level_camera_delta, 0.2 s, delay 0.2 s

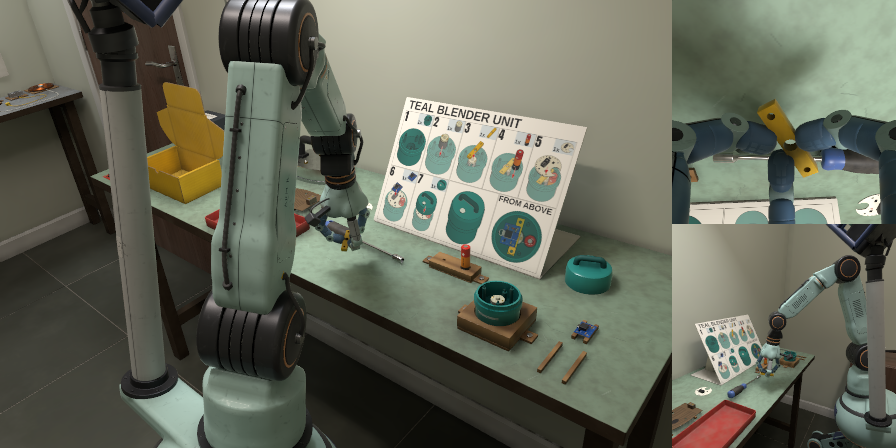R -35 619 1001, 2 99 12, -32 -10 94, 12, tips 0 -14 132, 15 8 133, -11 4 131. Base. Camera 687, -5 50 87, 99 10 0

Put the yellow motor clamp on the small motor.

R533477473511556502488t500502499i495497498m503500498 B500500500
